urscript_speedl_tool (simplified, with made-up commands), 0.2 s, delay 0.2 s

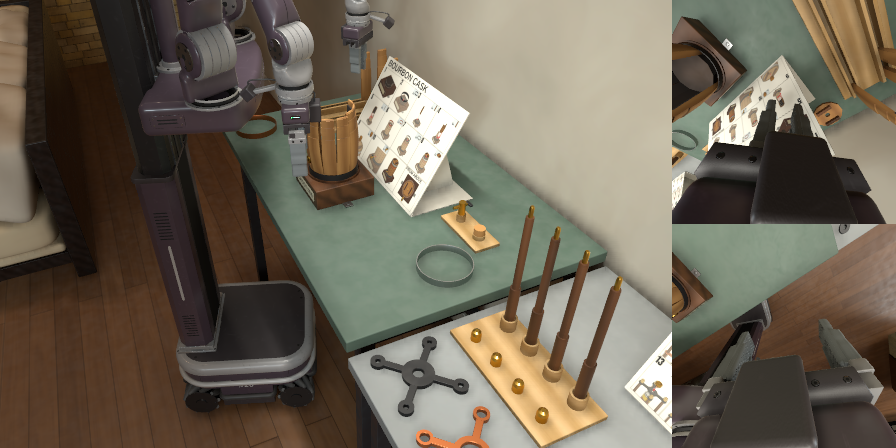R -92 575 987, 0 100 0, 4 0 -100, 94. L 40 644 1601, -1 100 -1, 46 2 89, 24. Base. Camera 1684, -2 60 80, 100 4 0

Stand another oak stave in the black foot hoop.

right: speedl(in_tool([0.001, -0.002, 0.000, 0.00, 0.00, 0.00]), a=5)
right: rq_move(0)
left: speedl(in_tool([0.042, 0.279, 0.036, 0.02, 0.03, -0.89]), a=5)
left: rq_move(190)
set_base([0.000, 0.000, 0.00])
